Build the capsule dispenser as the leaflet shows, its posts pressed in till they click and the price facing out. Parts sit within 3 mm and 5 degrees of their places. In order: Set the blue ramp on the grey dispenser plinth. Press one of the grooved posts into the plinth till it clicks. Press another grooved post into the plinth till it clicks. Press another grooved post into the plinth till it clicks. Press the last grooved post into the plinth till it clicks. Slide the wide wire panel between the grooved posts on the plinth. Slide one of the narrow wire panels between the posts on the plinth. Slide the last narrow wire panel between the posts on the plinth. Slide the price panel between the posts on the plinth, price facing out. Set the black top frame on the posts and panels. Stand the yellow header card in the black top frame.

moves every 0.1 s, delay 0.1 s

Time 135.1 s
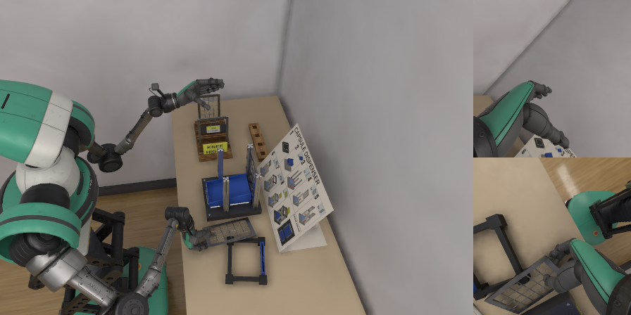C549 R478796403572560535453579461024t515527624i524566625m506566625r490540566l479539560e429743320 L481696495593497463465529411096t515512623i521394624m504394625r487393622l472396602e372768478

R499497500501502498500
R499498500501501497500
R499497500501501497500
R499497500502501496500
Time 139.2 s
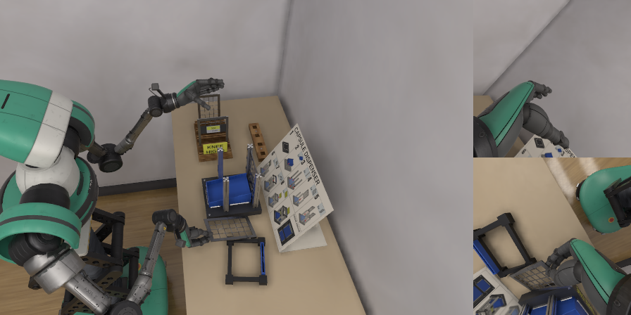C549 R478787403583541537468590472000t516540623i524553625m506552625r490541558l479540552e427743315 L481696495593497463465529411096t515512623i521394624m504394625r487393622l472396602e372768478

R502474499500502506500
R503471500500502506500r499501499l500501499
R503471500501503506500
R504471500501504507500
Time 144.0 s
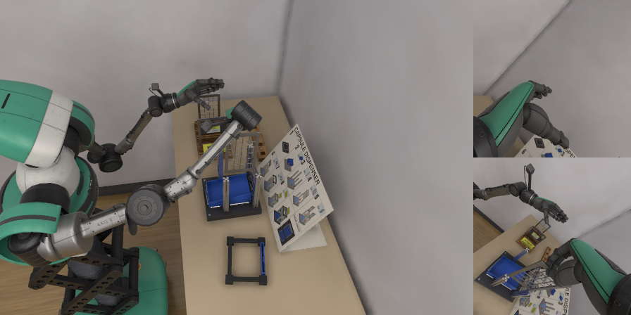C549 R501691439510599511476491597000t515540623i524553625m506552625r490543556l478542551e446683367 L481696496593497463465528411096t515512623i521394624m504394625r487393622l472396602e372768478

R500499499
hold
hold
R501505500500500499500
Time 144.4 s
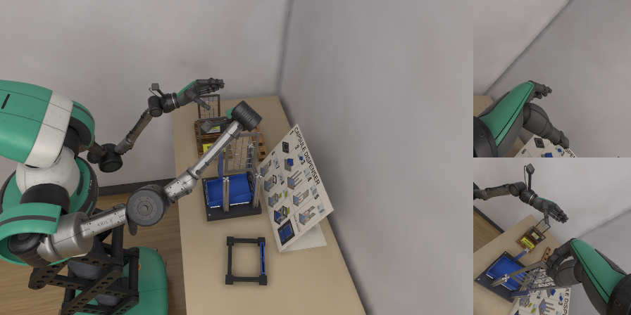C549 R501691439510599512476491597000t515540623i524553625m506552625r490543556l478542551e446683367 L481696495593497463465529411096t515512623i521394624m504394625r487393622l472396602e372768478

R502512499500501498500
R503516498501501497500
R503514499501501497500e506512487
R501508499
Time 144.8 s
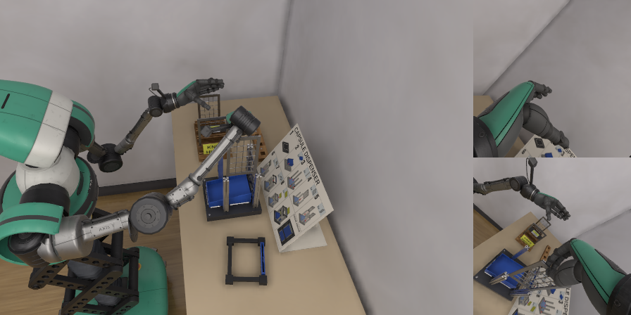C549 R502697438513598512477491597000t515540623i524553625m506552625r490543556l478542551e449689362 L481696495593497463465529411096t515512623i521394624m504394625r487393622l472396602e372768478

hold
hold
hold
hold
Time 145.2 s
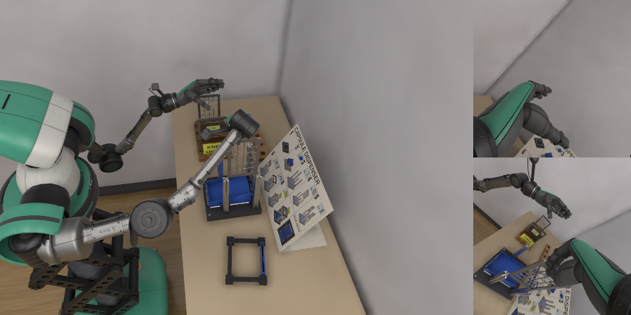C549 R502698438514598512477491597000t515540623i524553625m506552625r490543556l478542551e449689361 L481696495593497463465529411096t515512623i521394624m504394625r487393622l472396602e372768478

hold
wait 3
R500500500
hold
hold
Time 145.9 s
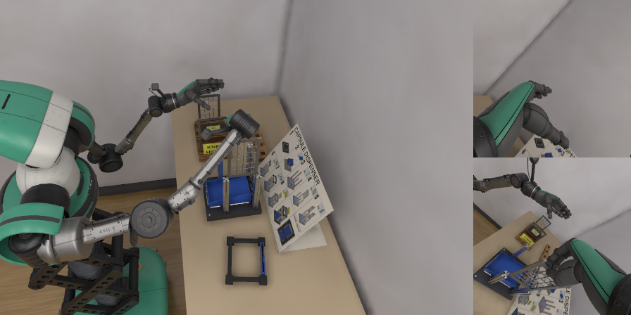C549 R502698438513598512477491597000t515540623i524553625m506552625r490543556l478542551e449689362 L481696495593497463465529411096t515512623i521394624m504394625r487393622l472396602e372768478

R500501500
R499503500
R499505500t506549464i493474484
R500505499
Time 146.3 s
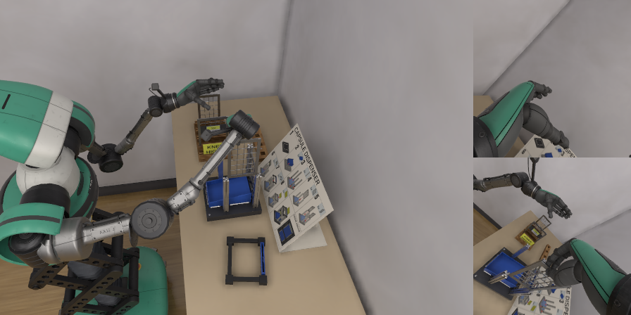C549 R502699438514598512477491597000t515540623i524553625m506552625r490543556l478542551e449690361 L481696495593497463465529411096t515512623i521394624m504394625r487393622l472396602e372768478

R500505499
R500505500
R500504500
hold
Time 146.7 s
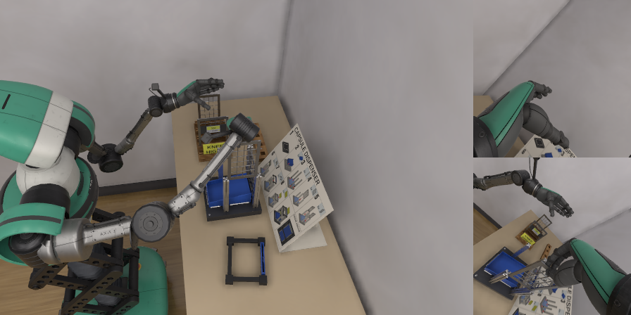C549 R503701438513598512477491597000t515540623i524552625m506552625r490543556l478542551e449692360 L481696495593497463465529411096t515512623i521394624m504394625r487393622l472396602e372768478

hold
hold
R499505500
R499510500
R499514500499501500500
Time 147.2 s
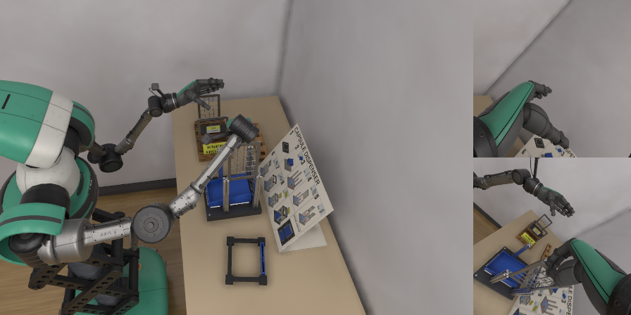C549 R502704438513598512477491597000t515540623i524552625m506552625r490543556l478542551e450694359 L481696495593497463465529411096t515512623i521394624m504394625r487393622l472396602e372768478

R500515500
R500522500500501500500
R499528500
R499533500
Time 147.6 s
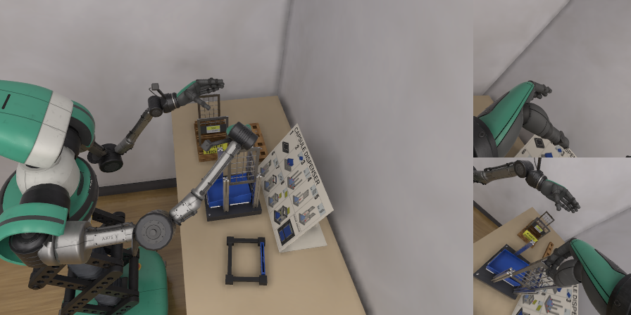C549 R502713438514598511478492597000t515540623i524552625m506552625r490543556l478542551e450700357 L481696495593497463465529411096t515512623i521394624m504394625r487393622l472396602e372768478

R500535500
R500537500
R500537500
R500537500
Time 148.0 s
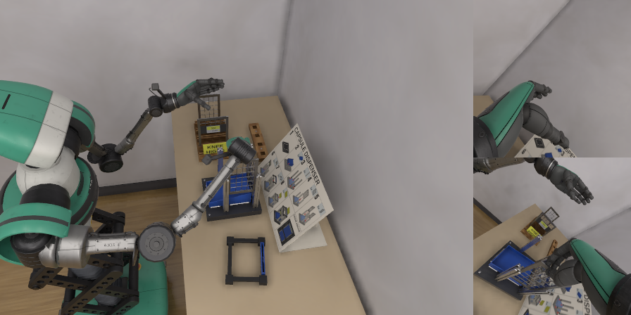C549 R502728438514598511478492597000t515540623i524552625m506552625r490543556l478542551e450710354 L481696495593497463465529411096t515512623i521394624m504394625r487393622l472396602e372768478

R500537500
R500537500e496517494
R500535500e496515494
R499528500
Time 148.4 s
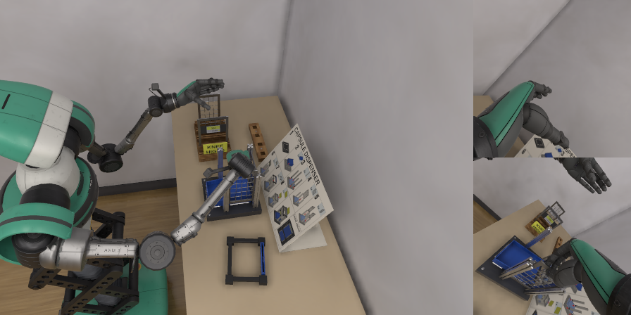C549 R502743438514598511478492597000t515540623i524552625m506552625r490543556l478542551e449717352 L481696495593497463465529411096t515512623i521394624m504394625r487393622l472396602e372768478

R500522500
R500514500
R500509500
R500504500
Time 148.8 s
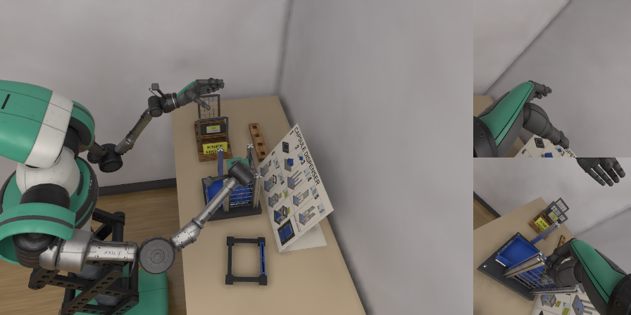C549 R502750438514598511478492597000t515540623i524552625m506552625r490543556l478542551e448720351 L481696495593497463465529411096t515512623i521394624m504394625r487393622l472396602e372768478

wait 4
R500500501
hold
hold
R500501500t504539477i495480489m498479487
R500502500t500515494i498493497m499492496
Rt500499500i500501500m500501500
Rt500499500i501501500
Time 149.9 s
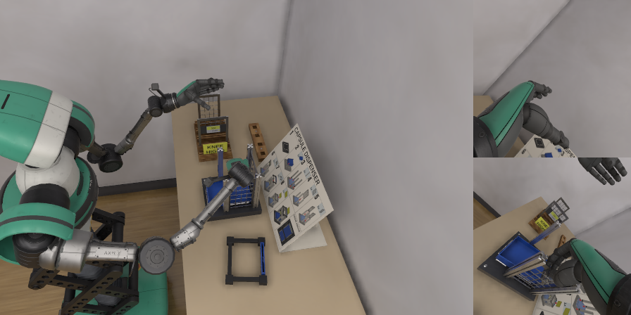C549 R502750438514598512478492597000t514539624i523553625m506552626r490543556l478542551e448721351 L480696495593497463465529411096t515512623i521394624m504394625r487393622l472396602e372768478

R501501500t500499500i500502500m500502500
R500500500t500499500i500502500m500502500
R500497500t500496500i500506500m500507500r500499501l500499501
R500495500t500492500i500508500m500509499r500499502l501497503
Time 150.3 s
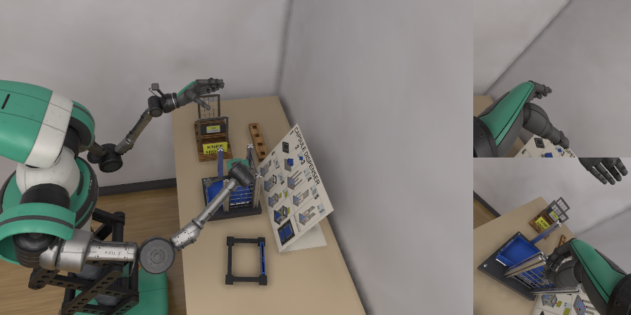C549 R502751438514598511478492597004t515536624i524556625m506555626r490543556l478542551e448720351 L481696495593497463465529411096t515512623i521394624m504394625r487393622l472396602e372768478

R500489500t501494500r500498506l500499504
R499485500r500499504l500499503
R499481500r500498504l501500505
R500480500r500498503
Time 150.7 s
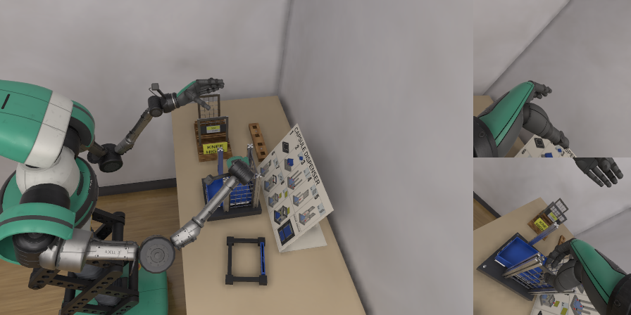C549 R502746438514598511478492597018t515530624i524563625m506563625r490541561l478539555e448718352 L481696495593497463465529411096t515512623i521394624m504394625r487393622l472396602e372768478

R500481500r500499503l501500504
R500486500r500500502l500500502
R500492500
Rr500501501
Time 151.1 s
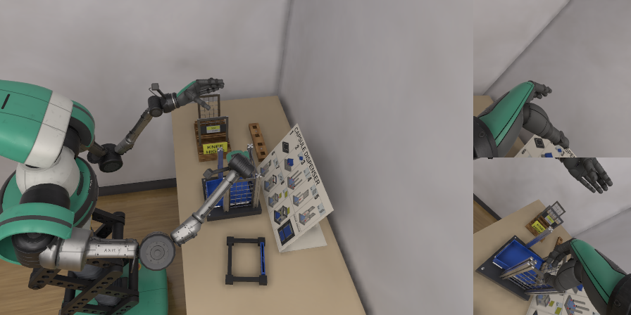C549 R502739439514598511478492597018t515530624i524563625m506563625r490539565l479539559e449715352 L481696495593497463465529411096t515512623i521394624m504394625r487393622l472396602e372768478

Rr500501501
hold
R500499500r500500501 L499499501
R499493502501500498500 L497499508499498500500
R498484504502500496500 L493498517498496499500
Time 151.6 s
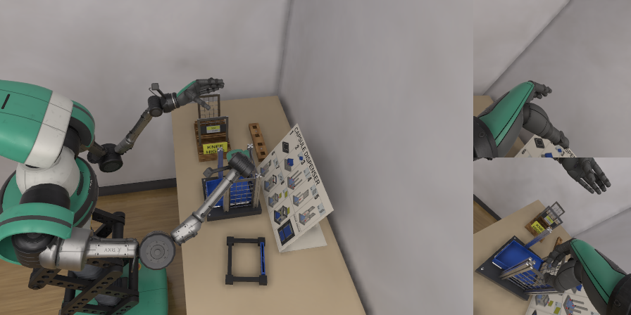C549 R502738439514598512478492597019t515530624i524563625m506563625r490540566l479539559e449715352 L480696497593497464466528410096t515512623i521394624m504394625r487393622l472396602e372768478

R497475506503499495500 L489497528497494499500
R497471506503499494500 L485495536496493498500
R497474506503499494500 L482497541495491498500
R498482504502500495500 L480499542495491498500
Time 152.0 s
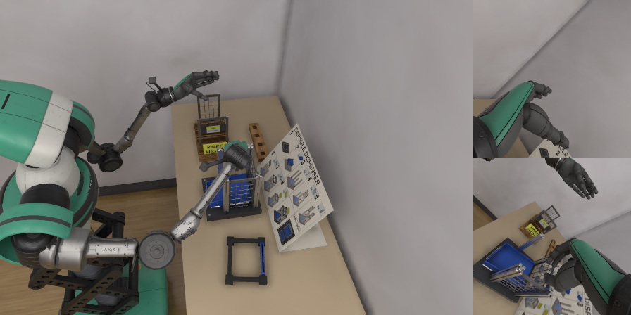C549 R502728441522596516476490597019t515530624i524563625m506563625r490540566l479539559e450712352 L474694511596493473476524406096t515512623i521394624m504394625r487393622l472396602e371768479

R498491502 L479500540495491499500e493500503
L480501535496492499500e493500503
R500499500 L484502527497493499500e495500500
L489502519497495499500
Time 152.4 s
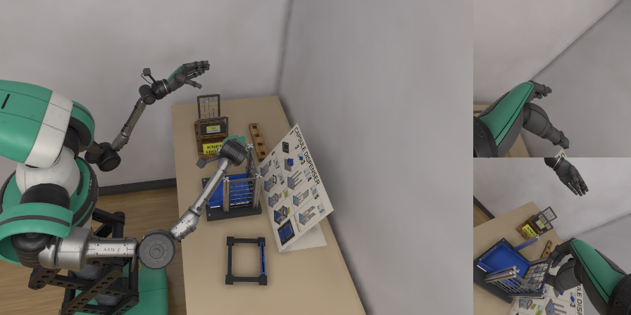C549 R501725442524596517476489596019t515530624i524563625m506563625r490540566l479539559e450712352 L466694526598490484486519403096t515512623i521394624m504394625r487393622l472396602e368769480

L494500510
hold
L500500500
hold
hold
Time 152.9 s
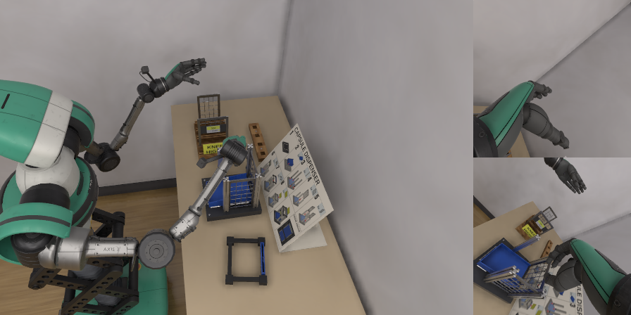C549 R501725442524596517476489596019t515530624i524563625m506563625r490540566l479539559e450712352 L465694528599489487489517402096t515512623i521394624m504394625r487393622l472396602e368769480

B500504499
B500510496
B501518493
B501525490
B502533488
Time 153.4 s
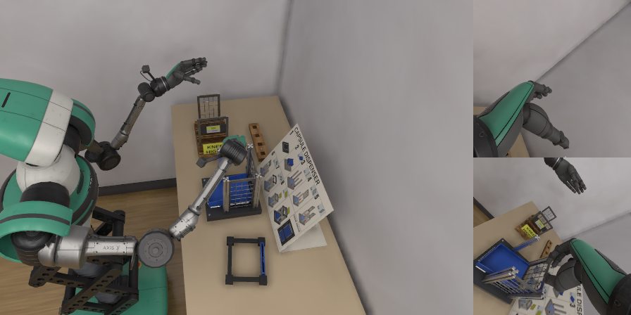C549 R501725444524596517477489597019t515530624i524563625m506563625r490540566l479539559e448712356 L466694531598490485487518402096t515512623i521394624m504394625r487393622l472396602e368769486

B502539486
B502545484
B502549481
B503554479
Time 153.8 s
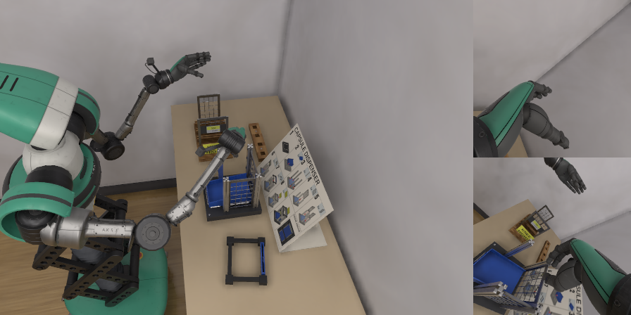C549 R501725455525596515481489598019t515530624i524563625m506563625r490540566l479539559e443712370 L469694543598490481483518403096t515512623i521394624m504394625r487393622l472396602e370769503

B504557478
B504560478
B503562477
B503562477
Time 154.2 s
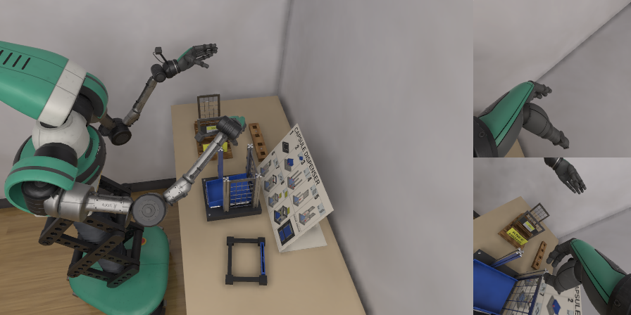C549 R501725470526596514488489599019t515530624i524563625m506563625r490540566l479539559e439712389 L476694560596489475477517404096t515512623i521394624m504394625r487393622l472396602e374769527

B503562477
B504560478
B503558478
L501500499 B503555479
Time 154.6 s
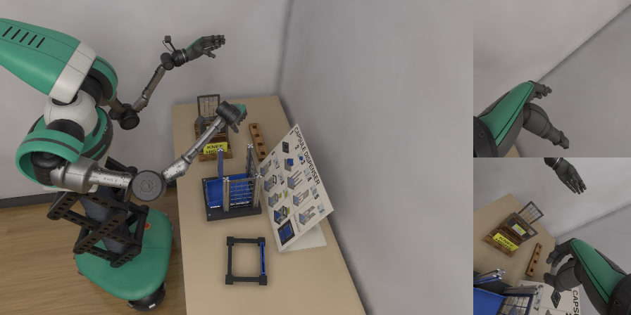C549 R502725487527596512494489599019t515530624i524563625m506563625r490540566l479539559e435712409 L482694578594489469471517406096t515512623i521394624m504394625r487393622l472396602e379769550

B503552480
B503547483
B502540485
B501534487
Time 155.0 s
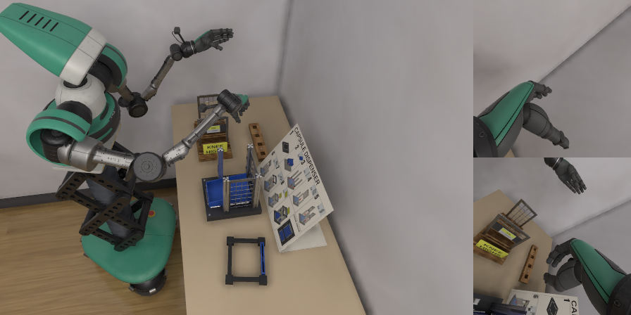C549 R505725500527596510499489599019t515530624i524563625m506563625r490540566l479539559e433712425 L490695592593489464466517408096t515512623i521394624m504394625r487393622l472396602e384769569

B501527489
B501521492
B501513496
hold
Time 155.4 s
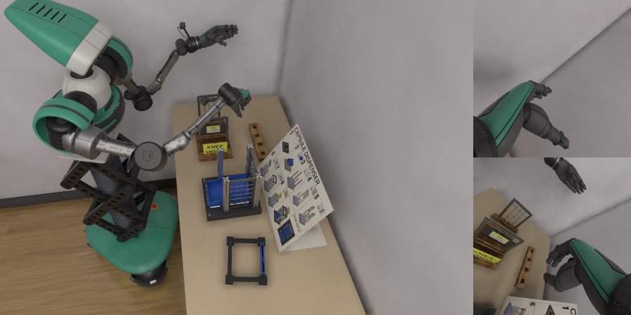C549 R506725506528596509502489599019t515530624i524563625m506563625r490540566l479539559e432712432 L494695599592489461463517409096t515512623i521394624m504394625r487393622l472396602e387769577

hold
hold
hold
hold
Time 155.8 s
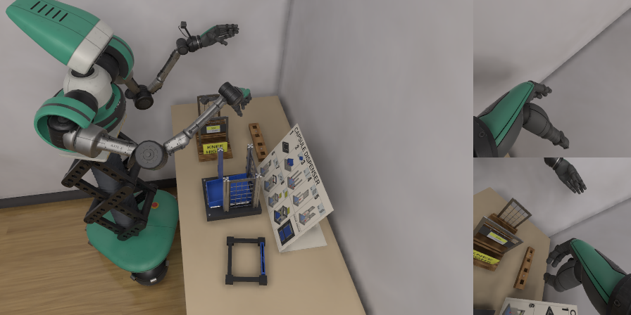C549 R506725506528596510502489599019t515530624i524563625m506563625r490540566l479539559e432712433 L494694598592490461463518409096t515512623i521394624m504394625r487393622l472396602e387769577

hold
hold
hold
hold
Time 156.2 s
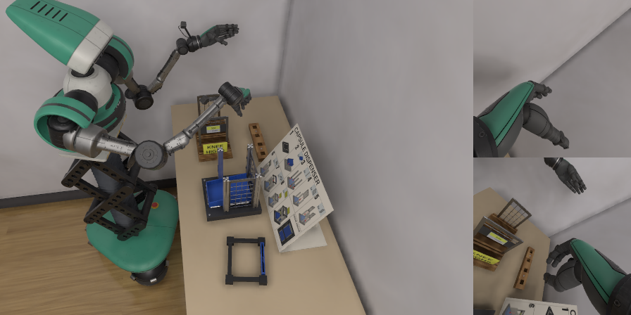C549 R506725506528596510502489599019t515530624i524563625m506564625r490540566l479539559e432712433 L494695599592489461463517409096t515512623i521394624m504394625r487393622l472396602e387769577

hold
hold
R496499510500499499500
R491499521500498499500
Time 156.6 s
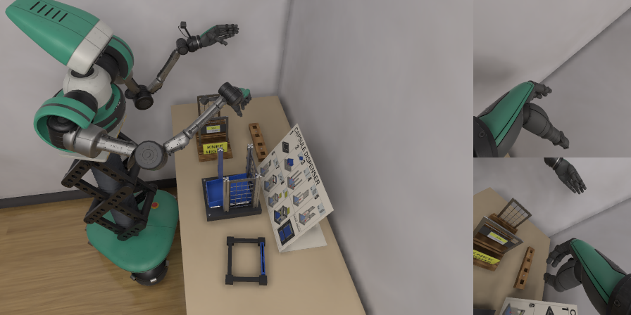C549 R506725506528596510502489599019t515530624i524563625m506563625r490540566l479539559e432712433 L494694599592489461463517409096t515512623i521394624m504394625r487393622l472396602e387769577

R485499534500497498500
R482499543500497497500
R478499548499496497500
R476500549499496497500
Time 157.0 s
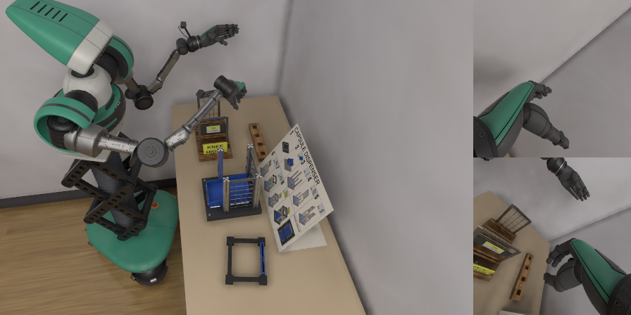C549 R500725521530595511498489599019t515530624i524563625m506564625r490540566l479539559e433712440 L494694599592489461463517409096t515512623i521394624m504394625r487393622l472396602e387769577

R474500548500495497500
R473500546501495497500
R470501545501495497500e501497519
R469501545501495497500e502488515
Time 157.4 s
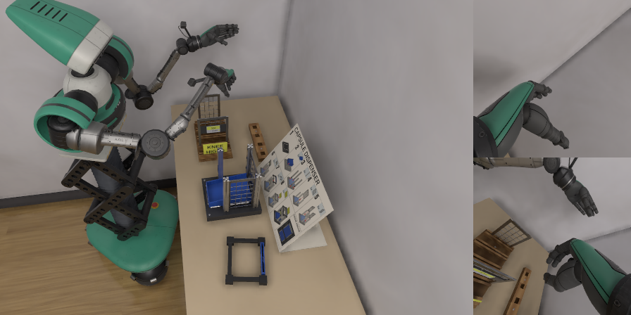C549 R489725541534593512491490599019t515530624i524563625m506564625r490540566l479539559e434712449 L494694599592489461463517409096t515512623i521394624m504394625r487393622l472396602e387769577

R468502544500495498500e503478514
R467505542500495498500e502476512
R469515539501495498500e501479512
R473526534501495498500e500483511
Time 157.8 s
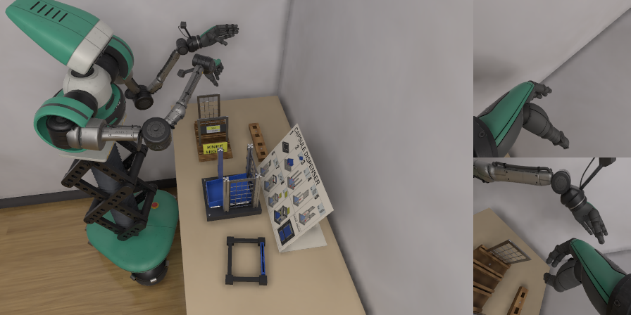C549 R476727559536592515483491598019t515530624i524563625m506564625r490540566l479539559e435703454 L494695599592489461463517409096t515512623i521394624m504394625r487393622l472396602e387769577

R481537523e500489507
R489542513501498500500e500502504
R496536506
R498526502
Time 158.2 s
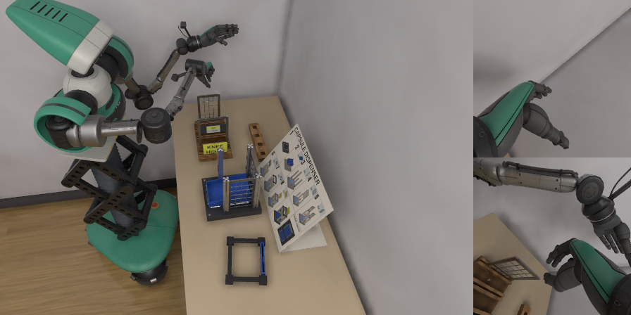C549 R469742568536592517479491597019t515530624i524563625m506564625r490540566l479539559e435703457 L494695599592489461463517409096t515512623i521394624m504394625r487393622l472396602e387769578

R500513500
hold
hold
hold
